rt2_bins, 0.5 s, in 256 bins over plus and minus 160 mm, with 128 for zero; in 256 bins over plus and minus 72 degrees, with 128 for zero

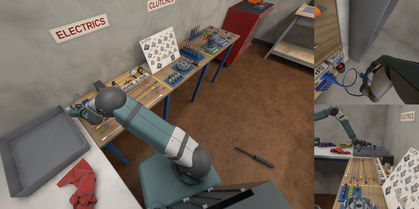R 610 512 978, 96 13 -23, -13 99 1, 0, tips 18 35 106, 20 56 108, 6 45 62. Base. Camera 10 151 1629, 56 -18 -81, -30 -95 0

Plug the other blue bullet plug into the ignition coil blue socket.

0 128 128 118 129 128 128 255 128 128 128 128 128 128 128 128 128 128 128 128
